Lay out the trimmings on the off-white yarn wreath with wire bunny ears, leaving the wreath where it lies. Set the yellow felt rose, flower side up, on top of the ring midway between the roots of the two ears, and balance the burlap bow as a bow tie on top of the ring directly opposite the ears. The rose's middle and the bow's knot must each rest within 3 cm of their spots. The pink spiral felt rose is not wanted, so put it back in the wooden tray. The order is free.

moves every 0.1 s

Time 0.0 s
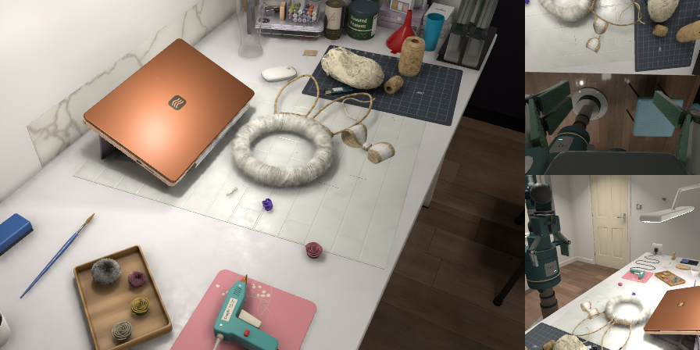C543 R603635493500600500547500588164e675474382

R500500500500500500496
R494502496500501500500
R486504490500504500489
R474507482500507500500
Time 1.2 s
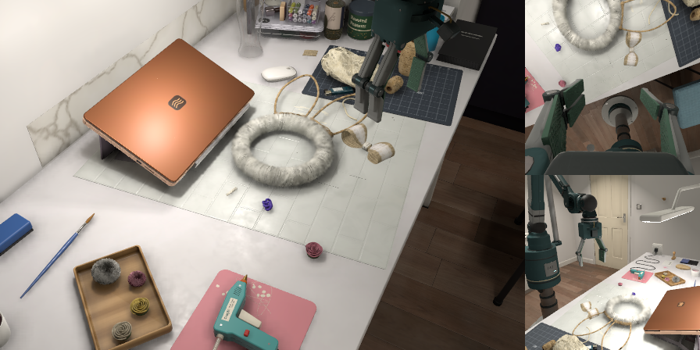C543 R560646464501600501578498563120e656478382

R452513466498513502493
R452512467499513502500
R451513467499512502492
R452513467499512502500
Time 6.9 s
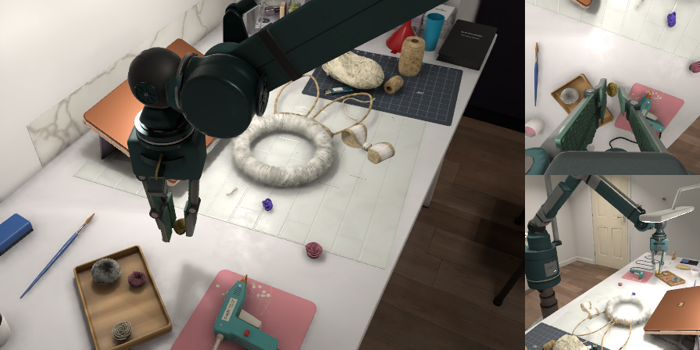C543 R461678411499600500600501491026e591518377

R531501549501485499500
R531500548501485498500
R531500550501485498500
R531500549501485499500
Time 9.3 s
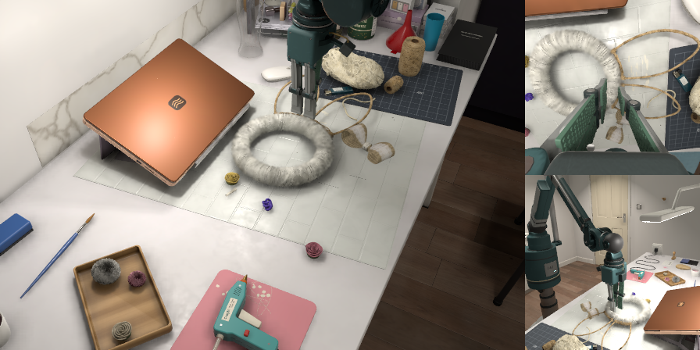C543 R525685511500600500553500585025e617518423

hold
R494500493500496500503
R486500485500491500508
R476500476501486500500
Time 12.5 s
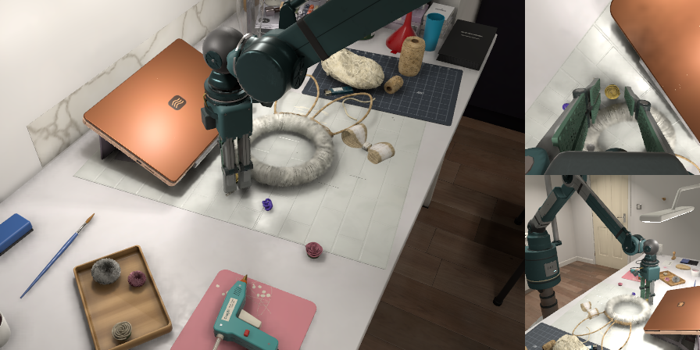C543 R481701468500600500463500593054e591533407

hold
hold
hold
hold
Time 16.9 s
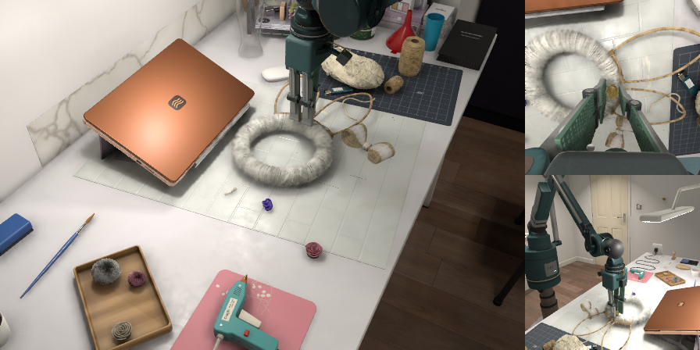C543 R524691512500600500555500584028e615522425

hold
hold
hold
hold
hold
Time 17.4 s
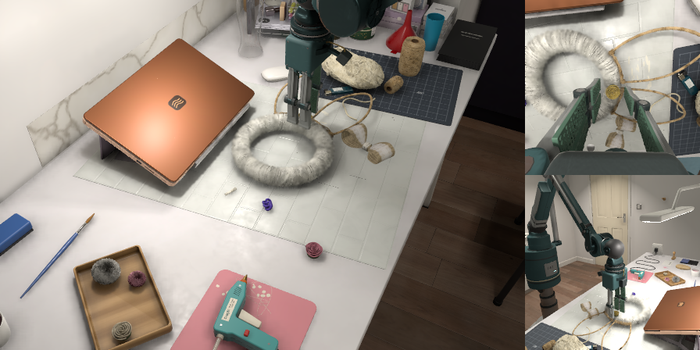C543 R524691512500600500555500584052e615522425

R500490500
R502479499500501500503
R515474494500505501500
R530476488500509501509
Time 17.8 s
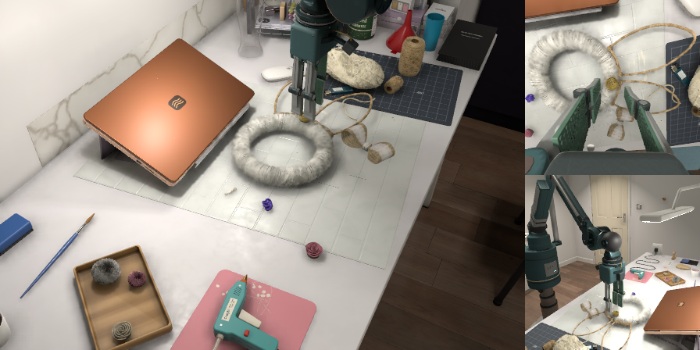C543 R529682510500600500559500581054e619517422

R544484482500512500500
R550496479500514500507
R553501478499515500500
R552502478499515499500
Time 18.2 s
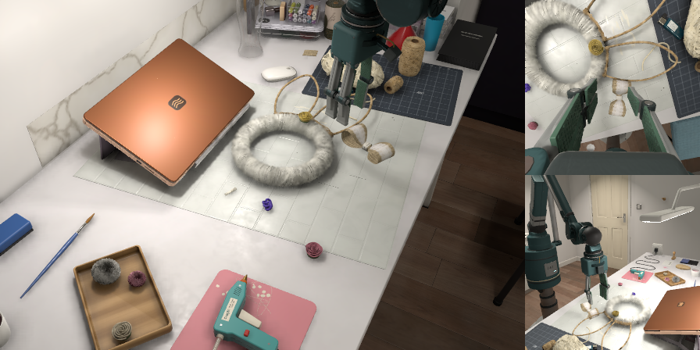C543 R551679501498600501575501566068e631503416

R542513483499512498500
R529524488499508498500
R514525495
R504519499498501498503
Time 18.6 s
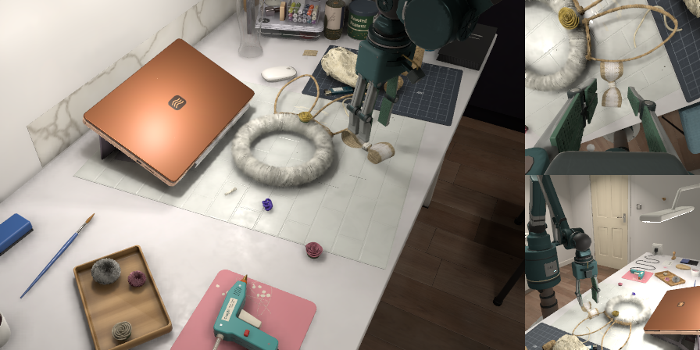C543 R561687496498600501581501559068e635502416

R499511500
R500504500
hold
R500501501
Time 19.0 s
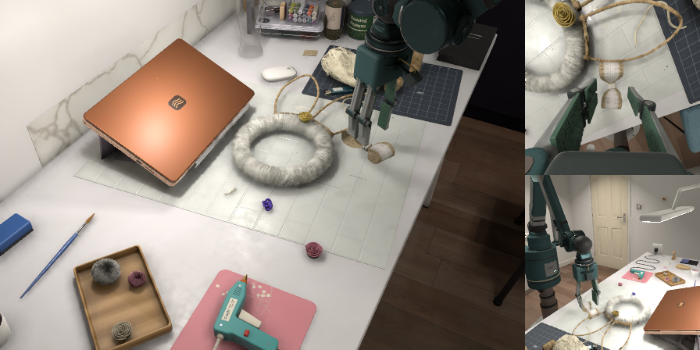C543 R561690496500600500581500558068e633504418

hold
R500500500
hold
hold
hold
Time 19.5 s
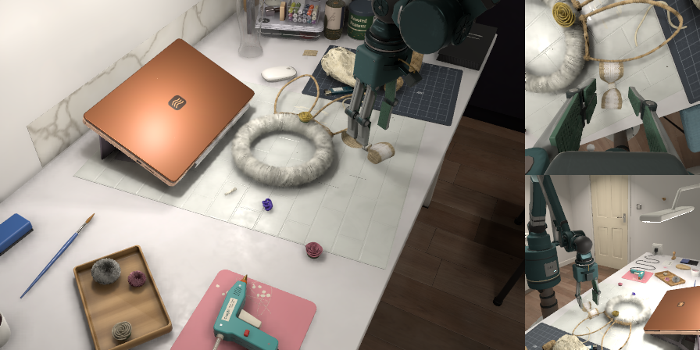C543 R561690496500600500581500558071e633504418

R499508499
R499516498
R499520498
R500519499
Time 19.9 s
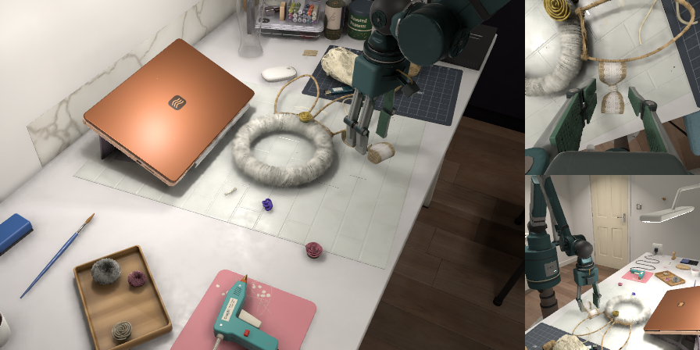C543 R561697496500600500581500558071e630507421

R499517500
R500513500
R500507500
hold
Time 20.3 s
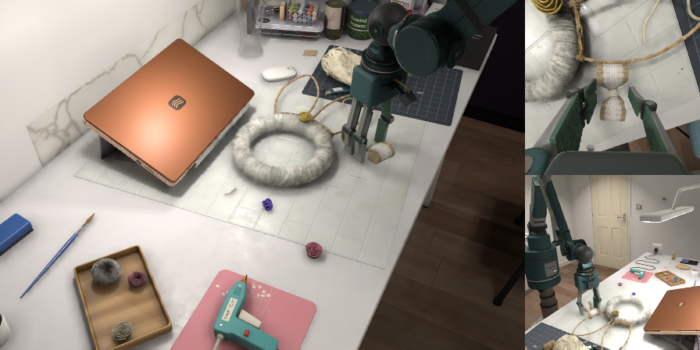C543 R561702496500600500581500558071e628511423

hold
R500500501501500500460
R500500500501500500460
R500500500500500500460
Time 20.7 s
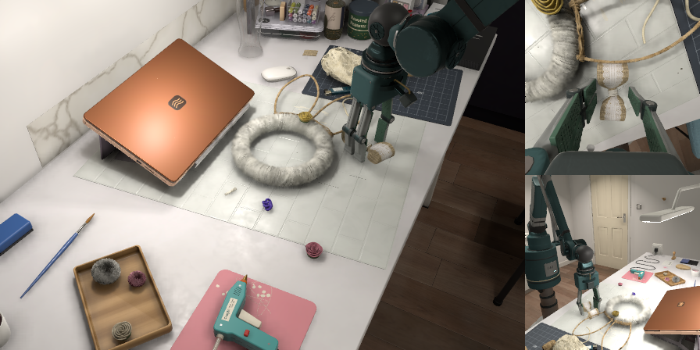C543 R561702496500600501581500558071e628510423

R500500500
hold
R500500500500500500460
R500500500500500500472
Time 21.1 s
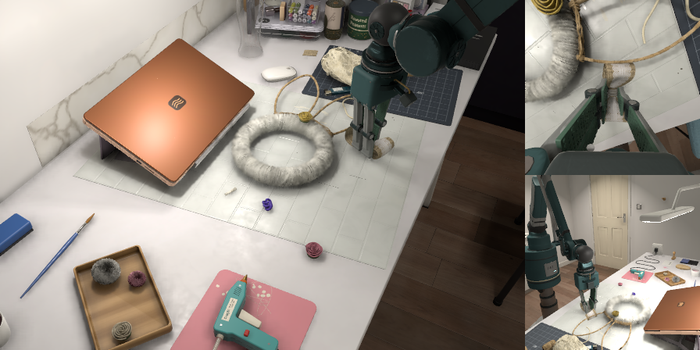C543 R561702496500600500581500558020e628510423

hold
hold
hold
hold
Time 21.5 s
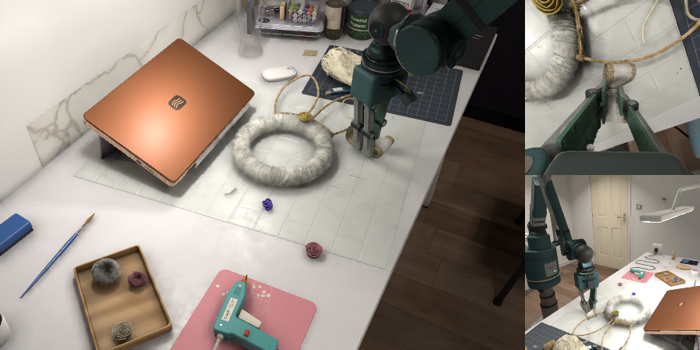C543 R561701496500600500581500558019e628510423

R500501500500500500490
hold
hold
R505498492499500500500
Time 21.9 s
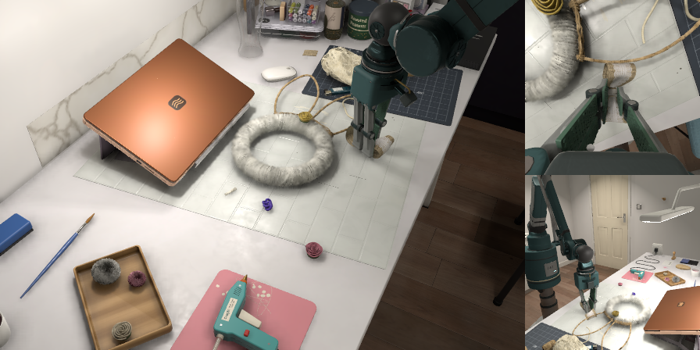C543 R561701495500600500581500558019e628510423

R511491486
R510472488
R502456493
R486454492499497499500
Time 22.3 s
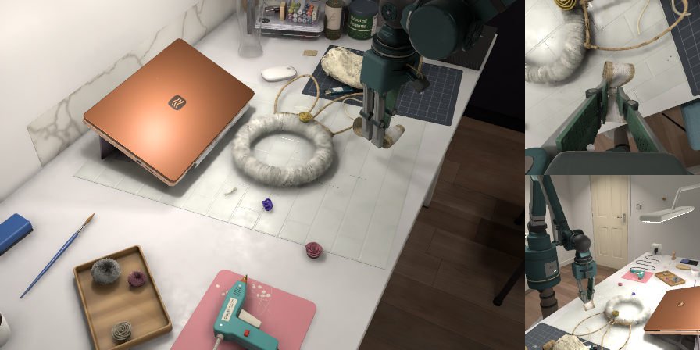C543 R564690491500600500581500558019e634501416

R469463489500495499500
R454479486500493500500
R445493484500491501500
R442500484500491501500
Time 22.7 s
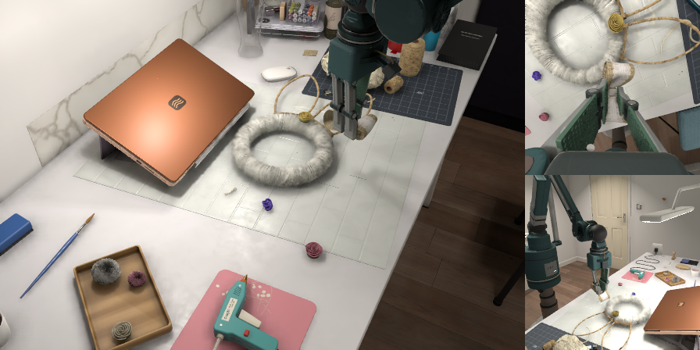C543 R543679484502600499574499568019e630500408

R442501483500491502500
R442501483500491502500
R441500483500491502500
R441500483500491502500
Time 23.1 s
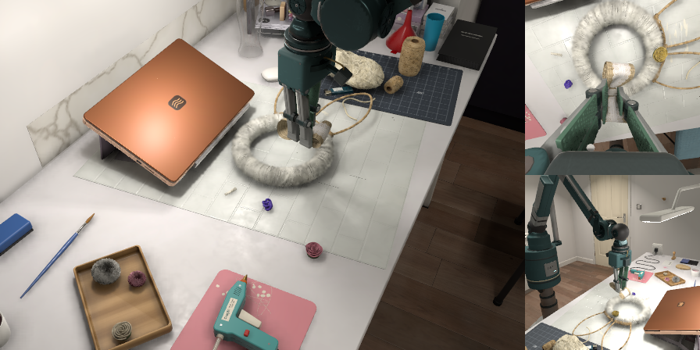C543 R518679477502600500564499577019e617507406

R444502484500491502500
R450510485500492502500
R459518488500494503500
R476522493500496503500
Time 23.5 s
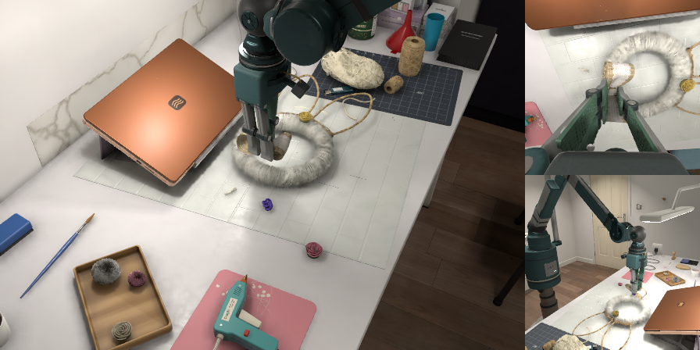C543 R498685471502600500555499583019e606516404

R492520498
R498516500
R499511500
R499507500
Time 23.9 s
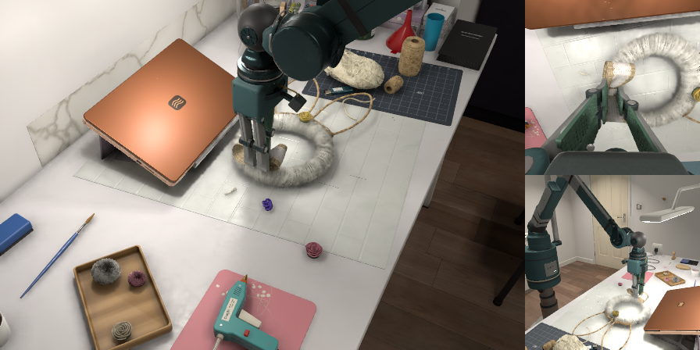C543 R497691471500600500555500584019e602520406

R500503500
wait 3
R500500500500500500540
R500500500500500500540
R500500500500500500540
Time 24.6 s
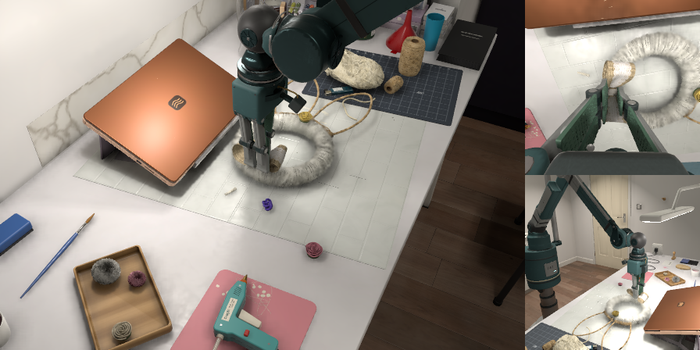C543 R497691471500600500555500584019e602520406

R500500500500500500540
R500500500500500500540
R500500500500500500534
hold
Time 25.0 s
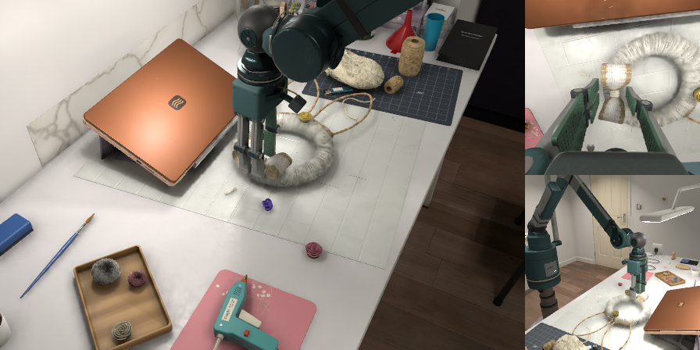C543 R497691471500600500555500584059e602520406

hold
hold
hold
hold
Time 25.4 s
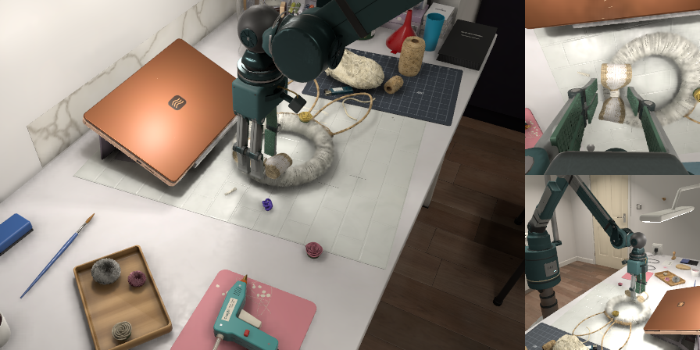C543 R497691471500600500555500584066e602520406

hold
hold
hold
hold
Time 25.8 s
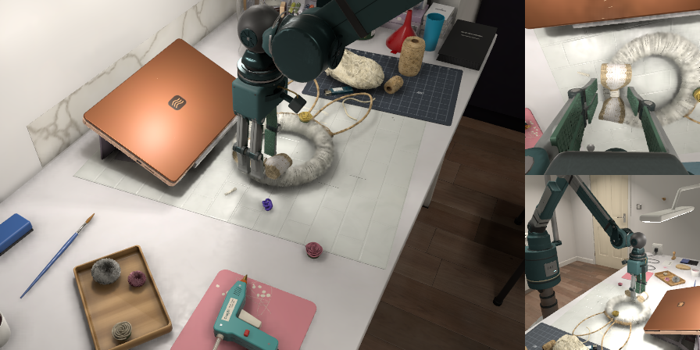C543 R497691471500600500555500584066e602520406

R500489500500500499500
R501477498
R506468488
R511466476501500500496
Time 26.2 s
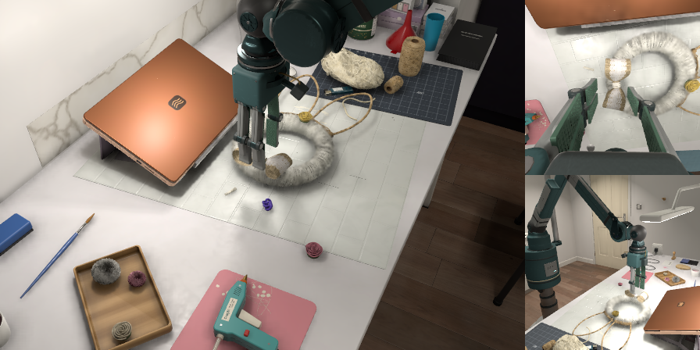C543 R499680467501600500555500584066e606515403

R519477462
R524493452500500500494
R527500447
R528500446
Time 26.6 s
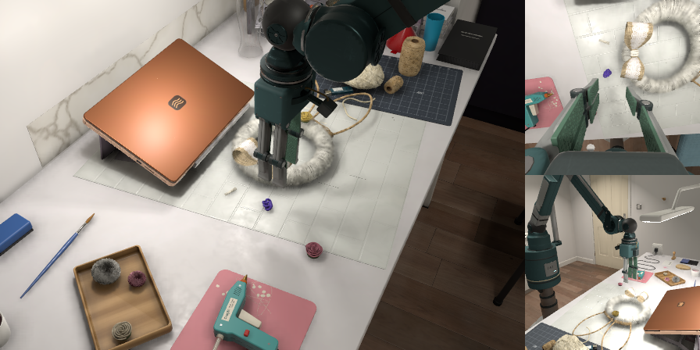C543 R510677446499600502555499584060e614502391

R527500446
R527501447498500498495
R526508449
R523517454
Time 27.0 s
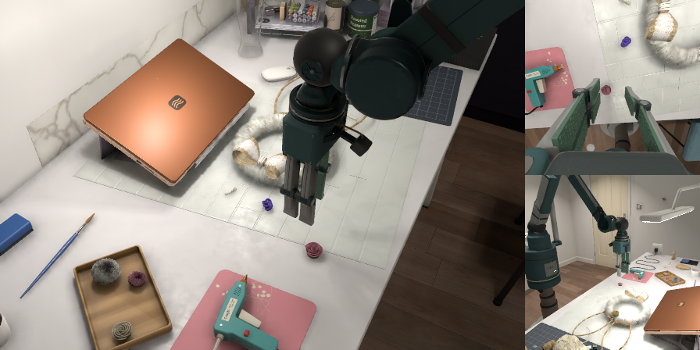C543 R521679423499600502555499584055e620494380

R515530470
R507539486498500499500
R502534496
R501521499
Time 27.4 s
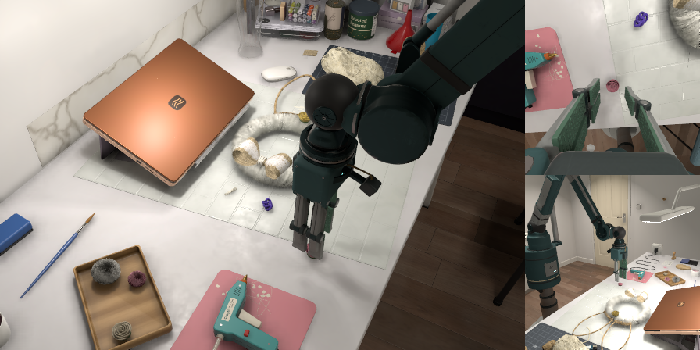C543 R524693417500600501555499584055e614499380

R500510500
R500504500
hold
hold
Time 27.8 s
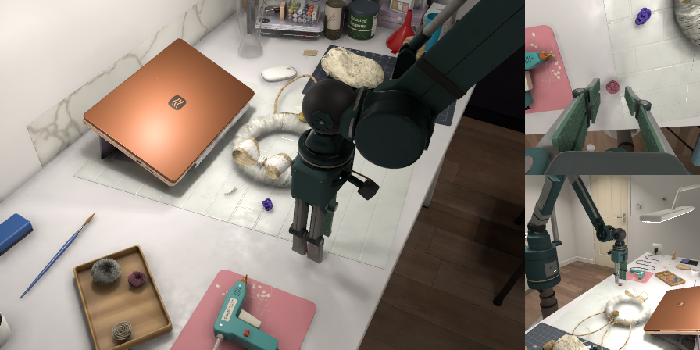C543 R524695417500600500555500584055e611501381

hold
R499508501
R499515502
R499517502
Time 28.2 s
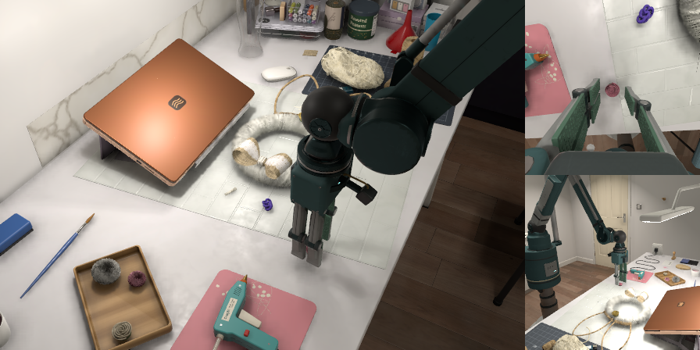C543 R524698417500600500555500584055e609503382

R500513501
R500508500
hold
hold
R499500500500500500470
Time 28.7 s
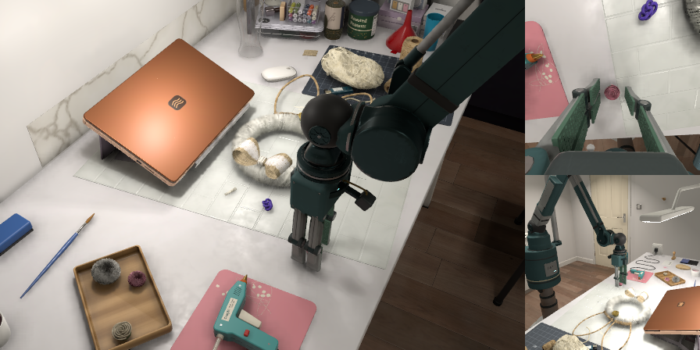C543 R524702417500600500555500584055e607505384

hold
R500500500
hold
hold
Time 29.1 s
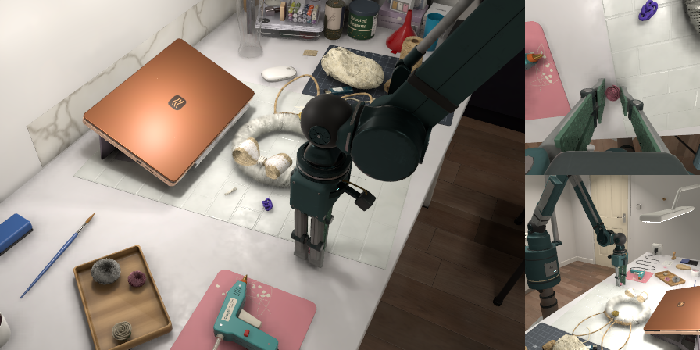C543 R524702417500600500555500584033e607505384

hold
hold
hold
hold
hold
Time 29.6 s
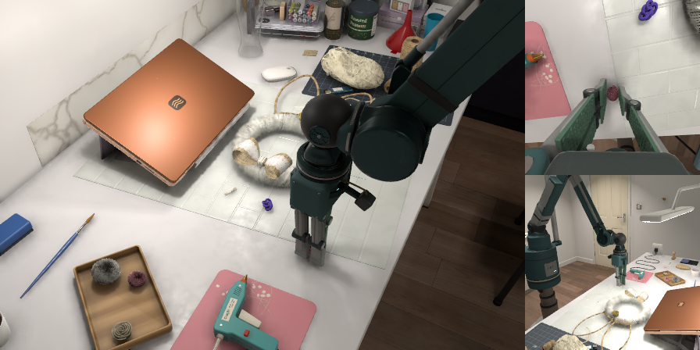C543 R524702417500600500555500584026e607505384

R500489500
R499476500
R497462499
R490456497500502501500
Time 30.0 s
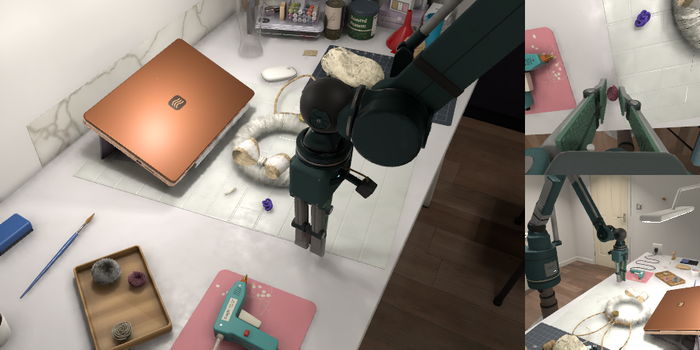C543 R523692417501600500555500584026e613500381

R475461491500505501500
R458473485500507500500
R447488481500508500500
R444496479500509501500
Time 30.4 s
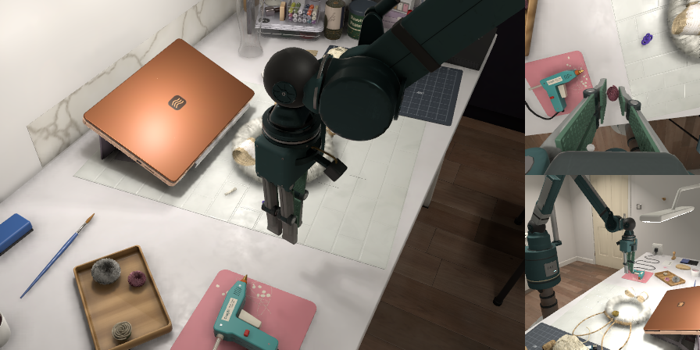C543 R510679413501600500561499579026e613498375

R443501479500509502500
R443501479500509502500
R443501479500509502500
R443501479500509502500
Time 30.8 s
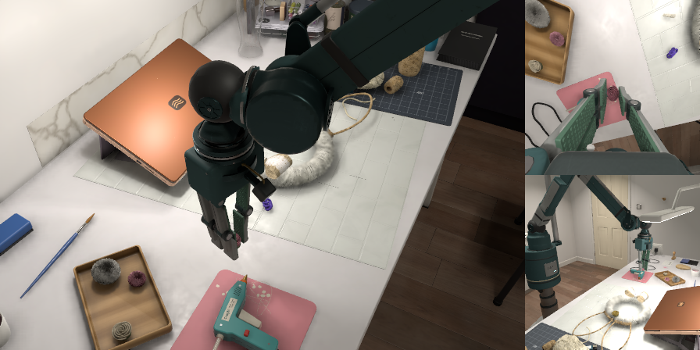C543 R485679404502600500572499570026e600508372

R443500479500510502500
R442501479500509503500
R443501479500509503500
R444502479500509503500
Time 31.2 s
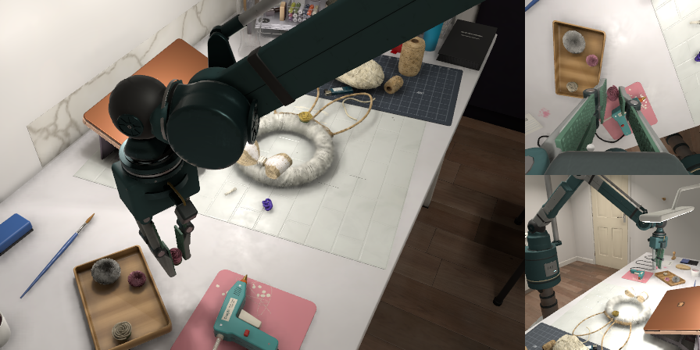C543 R457679394502600500582498557026e587520368

R444506479500509503500
R447513481500509503500
R460528486500506503500
R476540491500504503500
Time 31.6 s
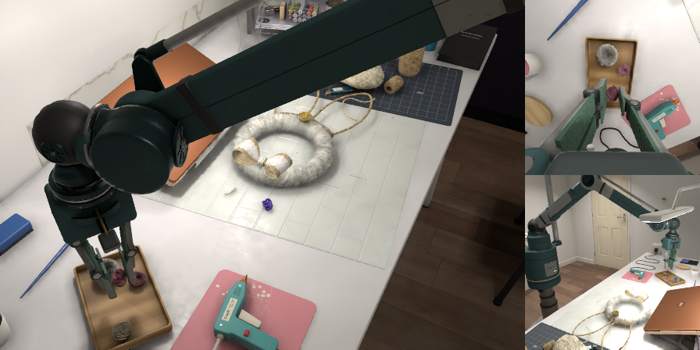C543 R436685386502600500588498547026e574537365

R489538495
R496530498
R500520500
R500514500
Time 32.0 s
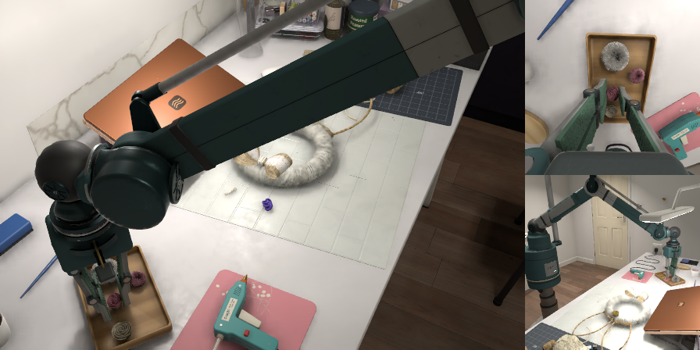C543 R433698385500600500589499545026e569546365

R500507500
R499503500
hold
R500501500
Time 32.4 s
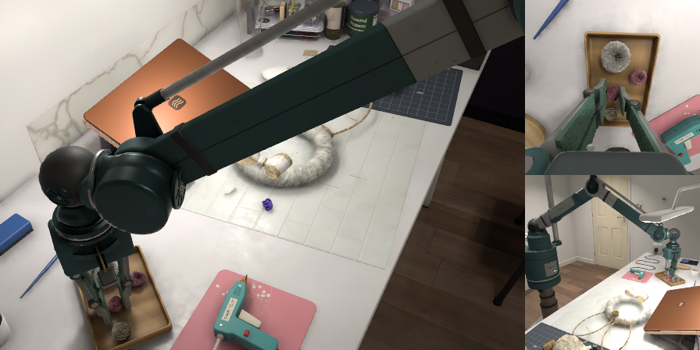C543 R433701385500600500589500545026e569546365

hold
hold
R500500500500500500516
hold
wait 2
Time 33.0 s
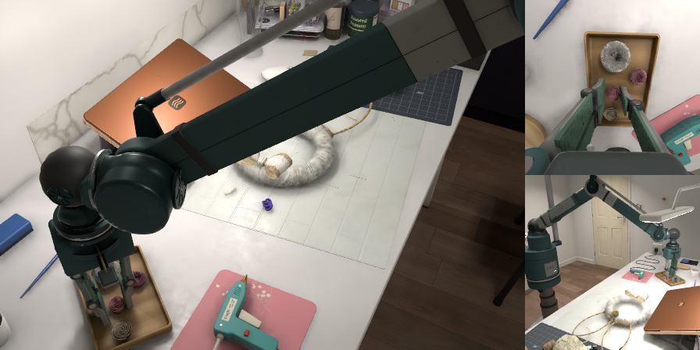C543 R433701385500600500589500545041e569546365

hold
hold
R500499500
R500492500
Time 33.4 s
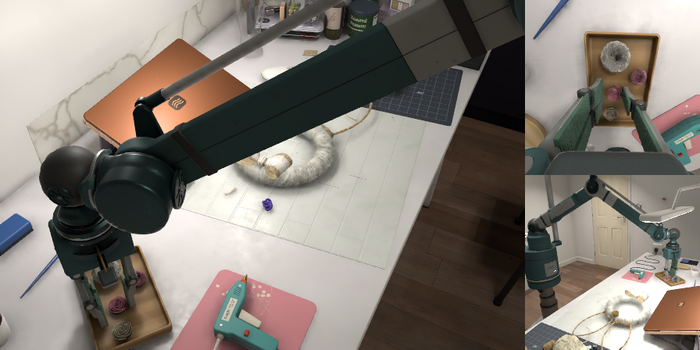C543 R433701385500600500589500545042e569546365

R500483500
R501473500
R503466499500500499514
R511461498
